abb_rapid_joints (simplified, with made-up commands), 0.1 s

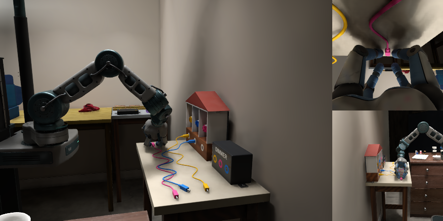R joints 54 -57 48 93 -54 30 -109, 529 129 33, -12 70 -71, -79 37 50, 35, tips 0 -27 157, 27 0 157, 0 27 157, -28 0 157. Torso joints 535. Base. Camera 515 -1008 371, 7 98 -17, 100 -7 0
MoveAbsJ [54.3,-57.3,48.0,93.3,-54.5,30.4,-109.4], v10, fine, tool0;
g_MoveTo 34.9;
Set_thumb [0.0,-27.2,157.3];
Set_index [26.8,0.0,157.1];
Set_middle [0.0,26.7,157.5];
Set_ring [-27.6,0.0,157.5];
Set_torso [534.7];
Set_base [0.0,0.0,0.0];

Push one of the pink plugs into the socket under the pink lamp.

MoveAbsJ [54.3,-57.3,48.3,93.3,-54.3,30.2,-109.7], v20, fine, tool0;
g_MoveTo 28.5;
Set_thumb [0.0,-22.2,157.3];
Set_index [22.8,0.0,157.2];
Set_middle [0.0,21.7,157.5];
Set_ring [-22.6,0.0,157.5];
